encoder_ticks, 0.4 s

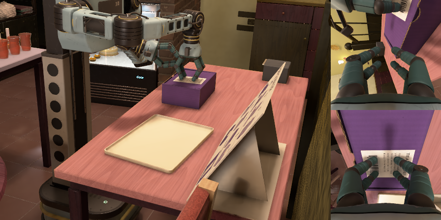R joints 88 18 -88 89 88 -91 70, 470 -19 875, 0 0 -100, 100 1 0, 33, tips 19 -25 131, 19 24 131, -19 25 131, -19 -26 131. L joints 11 15 -74 135 -63 -109 61, 371 78 907, 90 30 -31, -29 -10 -95, 21, tips 19 19 131, 19 -19 131, -19 -19 131, -19 19 131. Torso joints 610. Base. Camera 923 -1469 1366, -33 86 -39, 93 37 3
3050,2258,1046,3062,3048,1011,2847,33,19,-25,131,19,24,131,-19,25,131,-19,-26,131,2176,2214,1209,3585,1330,803,2741,21,19,19,131,19,-19,131,-19,-19,131,-19,19,131,610,0,0,2048

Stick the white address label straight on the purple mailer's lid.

3083,2265,1062,3067,3080,983,2846,15,19,-21,130,19,18,129,-19,18,129,-19,-19,129,2175,2215,1208,3585,1330,803,2743,21,19,18,131,19,-18,131,-19,-18,131,-19,19,131,611,0,0,2048
